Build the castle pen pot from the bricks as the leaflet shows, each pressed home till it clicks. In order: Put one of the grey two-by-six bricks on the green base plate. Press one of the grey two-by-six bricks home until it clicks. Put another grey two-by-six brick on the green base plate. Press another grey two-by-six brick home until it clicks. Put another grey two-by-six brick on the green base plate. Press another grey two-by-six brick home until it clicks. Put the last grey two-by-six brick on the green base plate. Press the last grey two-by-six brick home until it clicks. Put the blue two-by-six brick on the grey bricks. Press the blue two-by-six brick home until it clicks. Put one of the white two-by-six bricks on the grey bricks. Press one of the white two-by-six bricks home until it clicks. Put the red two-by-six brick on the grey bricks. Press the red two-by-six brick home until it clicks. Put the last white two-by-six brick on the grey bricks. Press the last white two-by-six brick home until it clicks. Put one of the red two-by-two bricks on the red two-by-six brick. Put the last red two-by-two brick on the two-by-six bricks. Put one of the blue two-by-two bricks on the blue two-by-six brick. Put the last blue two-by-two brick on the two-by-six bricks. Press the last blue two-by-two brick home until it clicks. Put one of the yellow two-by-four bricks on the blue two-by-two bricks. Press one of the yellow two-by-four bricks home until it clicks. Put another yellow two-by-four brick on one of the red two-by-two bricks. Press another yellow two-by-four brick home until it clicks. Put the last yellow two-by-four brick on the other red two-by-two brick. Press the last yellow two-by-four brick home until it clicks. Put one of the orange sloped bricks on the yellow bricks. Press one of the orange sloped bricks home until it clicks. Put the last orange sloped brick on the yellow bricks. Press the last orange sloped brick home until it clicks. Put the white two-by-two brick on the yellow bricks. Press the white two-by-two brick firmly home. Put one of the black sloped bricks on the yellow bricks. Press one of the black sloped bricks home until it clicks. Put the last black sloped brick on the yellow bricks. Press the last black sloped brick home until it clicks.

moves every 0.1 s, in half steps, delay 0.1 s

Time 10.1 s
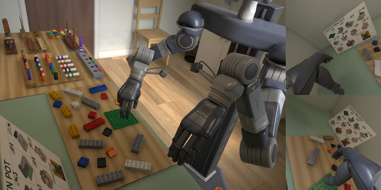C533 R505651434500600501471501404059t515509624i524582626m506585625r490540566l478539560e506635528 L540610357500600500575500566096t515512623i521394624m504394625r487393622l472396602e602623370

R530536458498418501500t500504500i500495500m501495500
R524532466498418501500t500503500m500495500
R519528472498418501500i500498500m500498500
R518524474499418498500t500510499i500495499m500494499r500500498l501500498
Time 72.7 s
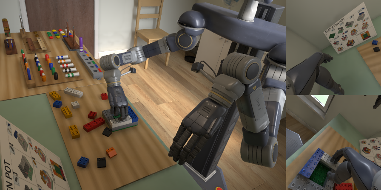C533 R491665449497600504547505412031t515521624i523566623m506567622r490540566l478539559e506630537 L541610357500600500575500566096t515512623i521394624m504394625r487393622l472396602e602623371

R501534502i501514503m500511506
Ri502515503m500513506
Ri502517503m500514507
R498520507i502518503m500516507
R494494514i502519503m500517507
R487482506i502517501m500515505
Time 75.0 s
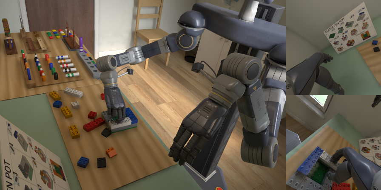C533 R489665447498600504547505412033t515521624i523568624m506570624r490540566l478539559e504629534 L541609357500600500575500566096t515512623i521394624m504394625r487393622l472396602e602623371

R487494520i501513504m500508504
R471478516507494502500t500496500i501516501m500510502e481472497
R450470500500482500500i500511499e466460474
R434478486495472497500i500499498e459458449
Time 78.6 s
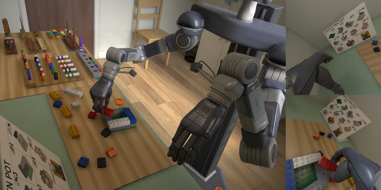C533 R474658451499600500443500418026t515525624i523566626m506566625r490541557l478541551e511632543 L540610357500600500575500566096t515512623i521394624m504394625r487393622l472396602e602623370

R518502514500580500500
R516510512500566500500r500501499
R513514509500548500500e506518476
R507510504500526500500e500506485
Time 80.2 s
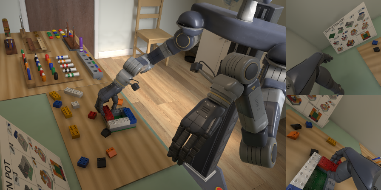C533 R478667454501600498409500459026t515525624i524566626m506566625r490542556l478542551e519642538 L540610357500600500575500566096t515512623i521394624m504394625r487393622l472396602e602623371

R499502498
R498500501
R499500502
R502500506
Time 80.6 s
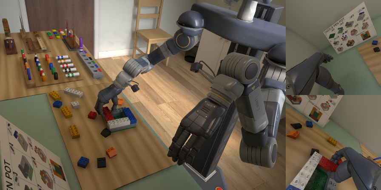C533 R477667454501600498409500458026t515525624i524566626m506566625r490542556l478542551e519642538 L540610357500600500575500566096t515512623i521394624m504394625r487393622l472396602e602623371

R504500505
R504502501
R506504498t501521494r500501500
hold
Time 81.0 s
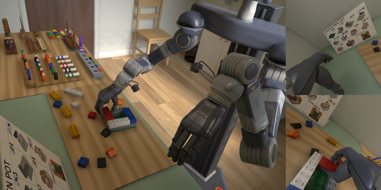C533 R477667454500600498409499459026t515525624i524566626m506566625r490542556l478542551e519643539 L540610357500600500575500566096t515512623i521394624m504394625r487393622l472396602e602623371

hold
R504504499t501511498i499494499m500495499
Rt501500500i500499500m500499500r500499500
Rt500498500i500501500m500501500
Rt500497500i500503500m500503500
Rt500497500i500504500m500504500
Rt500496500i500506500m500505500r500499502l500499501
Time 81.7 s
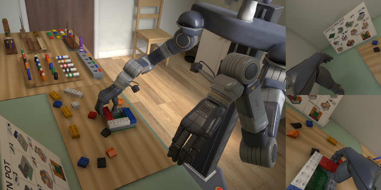C533 R478668454501600498409500459032t515522624i524569626m507569625r490542556l478542551e520643538 L540610357500600500575500566096t515512623i521394624m504394625r487393622l472396602e602623371

Rt500498500i500504500m500503500r500497503l501498505
Rr500499506l500499504
Rt500501500l501498504
R502496499r500500503l500499504
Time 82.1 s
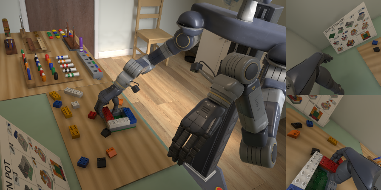C533 R478668454501600498409500459038t515520624i524574626m507573625r490540561l478540555e520643538 L540610357500600500575500566096t515512623i521394624m504394625r487393622l472396602e602623371

Rr500500502l501499504
R502496501r500500502
R501486502r500500502
R501466502r500500502
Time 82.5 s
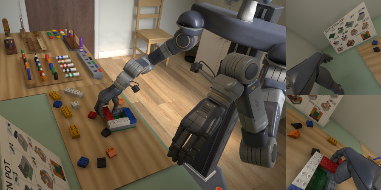C533 R478667454501600498409500459038t515521624i524574626m507573625r490540564l479539559e519642538 L540610357500600500575500566096t515512623i521394624m504394625r487393622l472396602e602623371

R514464506503500495500e474480495
R533480514509498487500
R533496515511498487500
R519504509
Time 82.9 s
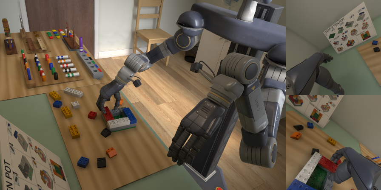C533 R482662456507600502409507458038t515521624i524574626m507573625r490540566l479539559e515640538 L540610357500600500575500566096t515512623i521394624m504394625r487393622l472396602e602623371

R505510503
R502516499
R502520501
R505526503i500502500
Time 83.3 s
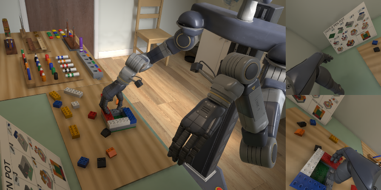C533 R483663456507600503410508458036t515521624i524571625m506572624r490540566l479539559e516641538 L541609357500600500575500566096t515512623i521394624m504394625r487393622l472396602e602623371

R507532502m500502501
R507538502i500504500m500503502
R505540503
R500536500i501505501m500504503
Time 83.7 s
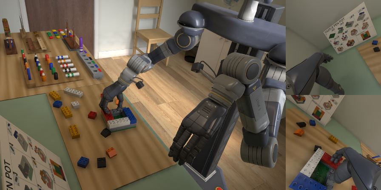C533 R483665456504600501409505458035t515521624i523570624m506571623r490540566l479539559e518642539 L541610357500600500575500566096t515512623i521394624m504394625r487393622l472396602e602623371

R496532499i501506502m500505505
R498532501i501508502
Ri502511503m500509506
Ri502513503m501511506
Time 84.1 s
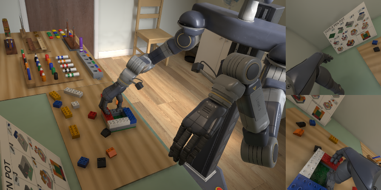C533 R482665456504600502409504458031t515521624i523567624m506568623r490540566l479539559e518642538 L541610357500600500575500566096t515512623i521394624m504394625r487393622l472396602e602623371

Ri502514503m501512506
R505518505i502515502m501513506
R512492507i502516502m501514506e487490497
R499478517502496493500t500496500i502518500m500516504e486482510
R470474533501486498500m500513502
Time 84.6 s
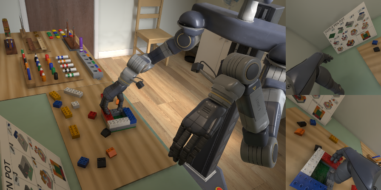C533 R484663457507600503410507457043t515521624i525579626m507578628r490540566l479539559e516640539 L540610357500600500575500566096t515512623i521394624m504394625r487393622l472396602e602623371

R444480551500476500500i499501499m500507500
R427488564499470502500i498492500m500494498
R416496570497466503500i499491500m500491497
R413502568497464503500i500494500m500492497e510470543
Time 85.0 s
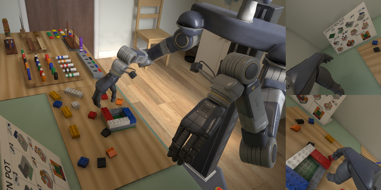C533 R470659469506600504419507441050t515517624i524581626m507582628r490540566l479539559e519635549 L540609357500600500575500566096t515512623i521394624m504394625r487393622l472396602e602623370

R413504568497466503500
R414506570497466503500
R416508570497464503500
R416510570497464505500
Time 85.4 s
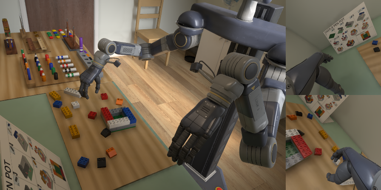C533 R450661484503600502438504422046t515517624i524577626m507577625r490540566l479539559e518629554 L540610357500600500575500566096t515512623i521394624m504394625r487393622l472396602e602623371

R419514567497466505500
R422518562499468502500
R434520554499472502500e453466474
R453520540499480502500
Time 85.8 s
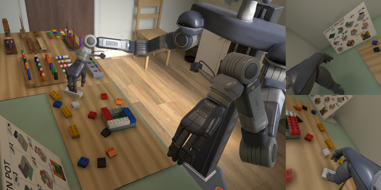C533 R432664498501600501459501409046t515517624i524577626m507577625r490540566l479539559e509622550 L540610357500600500575500566096t515512623i521394624m504394625r487393622l472396602e602623371

R474516526499488502500
R491508511
hold
hold
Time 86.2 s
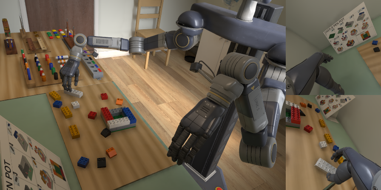C533 R426667502500600499466499406046t515517624i524577626m507577625r490540566l479539559e506621547 L540610357500600500575500566096t515512623i521394624m504394625r487393622l472396602e602623371

R504498499
R504504499502500499500
R502512499
R502520499
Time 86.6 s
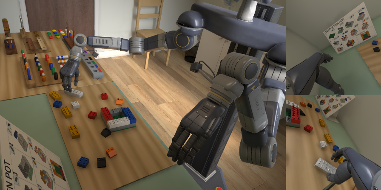C533 R426668502500600500466500406046t515517624i524577626m507577625r490540566l479539559e506621547 L540610357500600500575500566096t515512623i521394624m504394625r487393622l472396602e602623371

R502524499
R502522499t500504500i500494500m500495500
R504516499
R504508499t500511500i500488500m500488500
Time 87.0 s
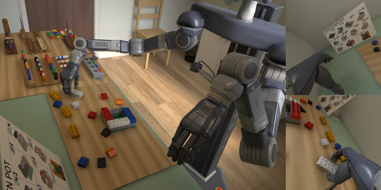C533 R426673502501600500466500406041t515519624i524574626m507575625r490540566l479539559e506623546 L540610357500600500575500566096t515512623i521394624m504394625r487393622l472396602e602623371

Rt500510500i500494500m500495500
Rt500504500i499494500m500495500
Rt501505499i499496499m499497499
R511484495500496500500t502516495i498490497m499491497r500501498l500501498
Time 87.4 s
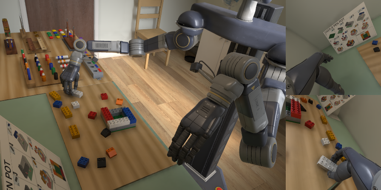C533 R426674502500600500466500406029t515524625i524568626m507568626r490540566l479539559e506623546 L540610357500600500575500566096t515512623i521394624m504394625r487393622l472396602e602623371

R529460486500488500500t503527490i498486495m499487494r500500497
R554448470501480502500t502526491m500489495l501500497e513496523
R577452457501472502500t502527491i499485495m500488495r500500497l501500498e520502526
R592460449500468500500t502528490i498484495m500487495r500500497l501500498e519508517
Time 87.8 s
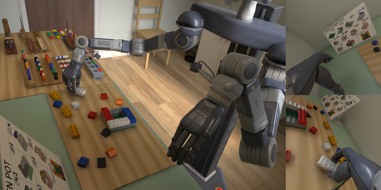C533 R434666497499600501477500403026t515525624i524566625m506566625r490540563l479539557e510623550 L540610357500600500575500566096t515512623i521394624m504394625r487393622l472396602e602623370

R597468446499466498500r500500497l500500498e517512510
R599476445499464498500t503527491i498486496r500500497l500500498e514514504
R599480445499464498500t503526492m499488496l500500498e509512502
R598482443499464498500t503525492r500501498l500501498e505510496
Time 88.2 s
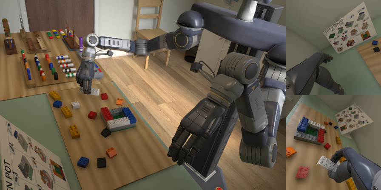C533 R455660486499600501503501400026t514526624i524566625m507567625r491540559l479540554e514626552 L540610357500600500575500566096t515512623i521394624m504394625r487393622l472396602e602623370

R598488443499464498500t503523493i498487496l500501498e502512491
R597492446499464498500t503522494i498488497m499489496r499501498e501512489
R594496449499466498500t503521494i498489497m499490496l500501499e498512486
R579504457500472500500t502520494r499501499e498514484
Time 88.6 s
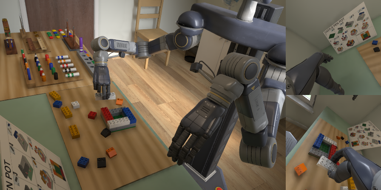C533 R477657473500600501530501405026t515525624i524566626m507566625r490541557l479541552e514629551 L540610357500600500575500566096t515512623i521394624m504394625r487393622l472396602e602623371

R557514467500478500500t502519495m499491497r500502499l500501499e498514486
R536514481499486498500t502520495e499510490
Rt502521494m499490497
R504500499
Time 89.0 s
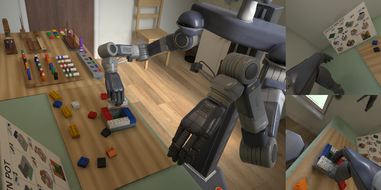C533 R487660467500600501544501410026t515525624i524566626m506566625r490543556l478542551e514631549 L540610357500600500575500566096t515512623i521394624m504394625r487393622l472396602e602623370

hold
hold
R503504503498502501500
R505512505496502499500
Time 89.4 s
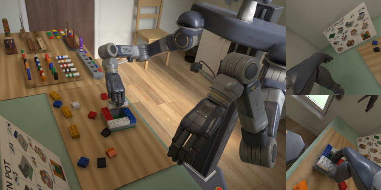C533 R487660467500600501543500410026t515525624i524566626m506566625r490543556l478542551e515631549 L540610357500600500575500566096t515512623i521394624m504394625r487393622l472396602e602623370

R505520505
R502526501
R502524499
R502520499t502520494m500491496
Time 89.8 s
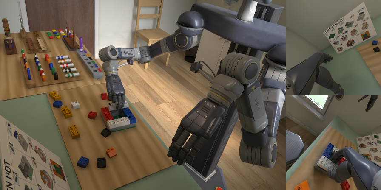C533 R488665468501600499543498410026t515525624i524566626m506566625r490543556l478542551e518634549 L540610357500600500575500566096t515512623i521394624m504394625r487393622l472396602e602623370

R504510499
R505502496
R501502498t502523494i499488497m500490497
R499502496t502524493m500490496
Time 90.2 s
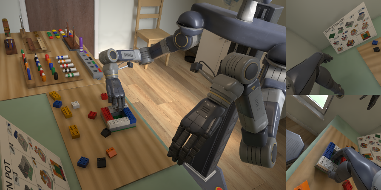C533 R488667467501600499543499410026t515525624i524566625m506566625r490543556l478542551e518635548 L540610357500600500575500566096t515512623i521394624m504394625r487393622l472396602e602623370

R498502499
R497502503
R501504504t501522493
R503506503
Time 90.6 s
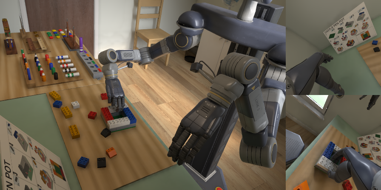C533 R488667467501600499543499410026t515525624i525566626m507566625r490543556l478542551e518635548 L540610357500600500575500566096t515512623i521394624m504394625r487393622l472396602e602623371

hold
Rt502521494
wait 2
Rt501511498i499494499m500495499
Rt499500500i500499500m500499500
R503504503t500499500i500501500m500501500
Rt500498500i500503500m500503500
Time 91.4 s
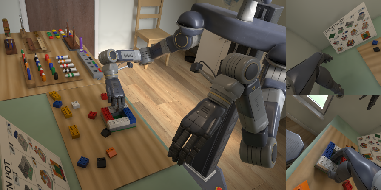C533 R488667467501600499543498409028t514524624i525567626m507567625r490543556l478542551e519635548 L540610357500600500575500566096t515512623i521394624m504394625r487393622l472396602e602623370

Rt500497500i500504500m500504500
Rt500496500i500507500m500505500r500499502l500499501
Rt500498500i499504499r500497503l501497503
Rr500498506l501498505
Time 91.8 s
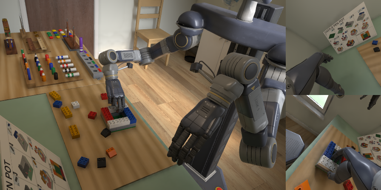C533 R488668468501600499543499410037t514520624i525573626m507572625r490542557l478541551e519635549 L540610357500600500575500566096t515512623i521394624m504394625r487393622l472396602e602623370

Rr500499504
R502496499r500500503l500500502
Rt501500500r500500502l500500503
R502496499r500500502
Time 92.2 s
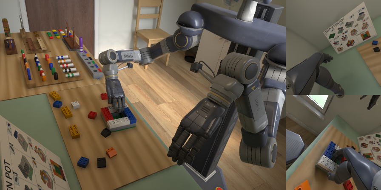C533 R488668468501600499543499410038t514520624i524573625m507573625r490540562l478539556e519635549 L540610357500600500575500566096t515512623i521394624m504394625r487393622l472396602e602623370

R502486501r500500502l500500503
R502468501r500500502
R497466511505500503500r500500502e481474507
R490478530515500508500
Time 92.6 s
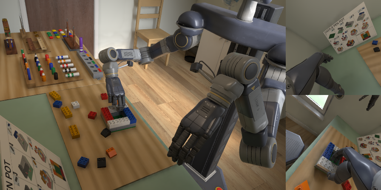C533 R488663468501600499543499410038t515520624i524573625m507573625r490540565l478539559e517632550 L540610357500600500575500566096t515512623i521394624m504394625r487393622l472396602e602623370

R488494532517498508500
R495504518
R499512504
R502518499
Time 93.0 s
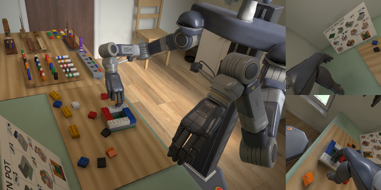C533 R486663473497600508543509410038t515520624i524573625m507573625r490540566l478539559e515630551 L540610357500600500575500566096t515512623i521394624m504394625r487393622l472396602e602623371

R502520501m499501500
R501526504m499502501
R499532504i501503501
R498538507i501505502m500504503
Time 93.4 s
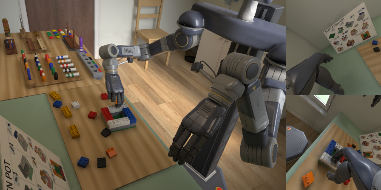C533 R486664473497600506543506410034t515520624i523569624m506570623r490540566l478539559e517631551 L541609357500600500575500566096t515512623i521394624m504394625r487393622l472396602e602623371

R499536504i501506502m500505504
R500534500i501508503m500507505
R501534498i502510502m500508505
Ri502513503m500511506
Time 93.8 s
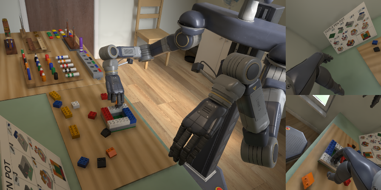C533 R486665472497600504543505410031t515520624i523565624m506567622r490540566l478539559e517632550 L541610357500600500575500566096t515512623i521394624m504394625r487393622l472396602e602623371

Ri502515503m500513506
Ri502517503m500514506
Ri502518503m500516507
R497520505i502519502m501517506
R494492514i503521502m501518506
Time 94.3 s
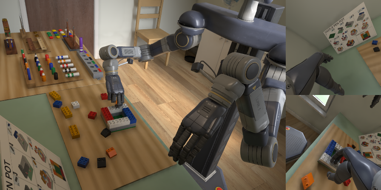C533 R486664473497600504543505410032t515520624i523567625m506568623r490540566l478539559e517632551 L541609357500600500575500566096t515512623i521394624m504394625r487393622l472396602e602623371

R490482507i502519501m500516505e482478503
R484486486
R486494481i500498500m500503501
R495502489i499488499m500497499
